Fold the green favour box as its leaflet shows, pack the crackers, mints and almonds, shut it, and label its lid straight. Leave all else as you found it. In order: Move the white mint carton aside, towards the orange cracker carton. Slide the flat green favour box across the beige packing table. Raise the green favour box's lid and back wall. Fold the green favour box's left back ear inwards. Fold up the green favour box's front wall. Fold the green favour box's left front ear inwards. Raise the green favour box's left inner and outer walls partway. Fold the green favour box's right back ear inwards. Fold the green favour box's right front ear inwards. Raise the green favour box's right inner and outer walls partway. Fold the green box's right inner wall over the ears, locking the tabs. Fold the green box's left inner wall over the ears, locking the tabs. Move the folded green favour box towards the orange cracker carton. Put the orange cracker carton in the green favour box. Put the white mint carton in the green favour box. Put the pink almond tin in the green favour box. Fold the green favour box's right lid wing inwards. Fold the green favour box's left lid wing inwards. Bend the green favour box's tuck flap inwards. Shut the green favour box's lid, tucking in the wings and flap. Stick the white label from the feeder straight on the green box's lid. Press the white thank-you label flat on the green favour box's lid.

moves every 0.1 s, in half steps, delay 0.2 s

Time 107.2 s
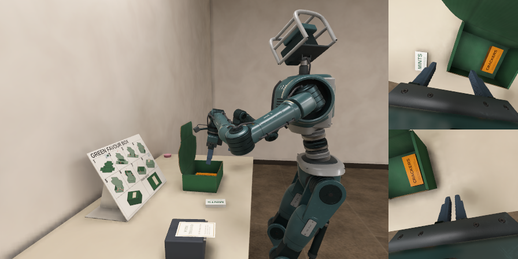C509 R551590596475597506525500597010e620572628 L516585518481598503515500599080e541544440

L505552406500496500504
L506552412500496500500
L506546421500496500500
L503528450
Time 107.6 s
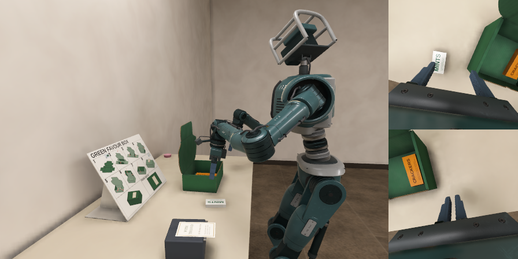C509 R551590596475597506525500597010e620572628 L517596498481598503511500599084e552543423

L500510481
hold
hold
hold
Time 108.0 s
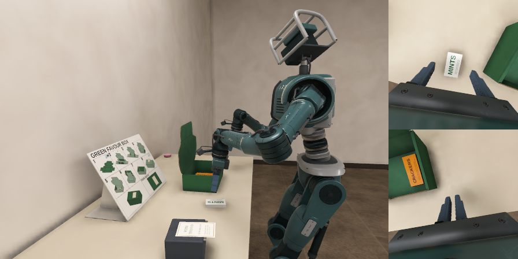C509 R551590596475597507525500597010e620572628 L517601489481598503510499600084e556541418

hold
L504532500500496500496e500506504
L507564500500494500500
L507576500498494499496
L504566500
